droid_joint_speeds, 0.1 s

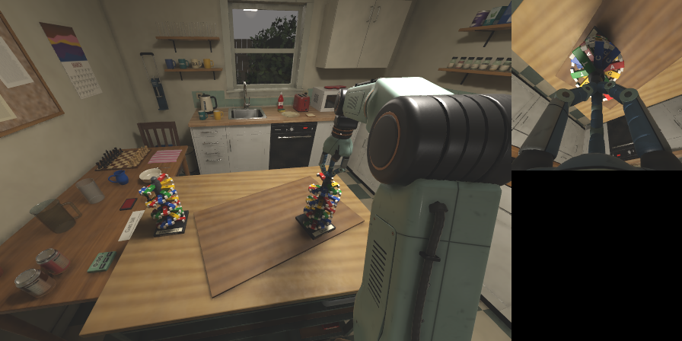R joints 37 15 82 3 77 -48, 403 -296 1206, 1 -2 -100, 98 17 0, 0, tips 0 -7 148, 7 4 147, -6 4 147. Torso joints 303. Base. Head -25 35. Camera 49 173 1574, 75 -35 -57, -42 -91 0

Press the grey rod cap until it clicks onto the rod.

[0.00, 0.01, 0.05, 0.00, -0.06, -0.01, 1.00, 0.000, 0.034, -0.014, -0.037, -0.014, -0.014, 0.036, -0.024, -0.021, -0.001, 0.000, 0.000, 0.00, 0.00, 0.00]
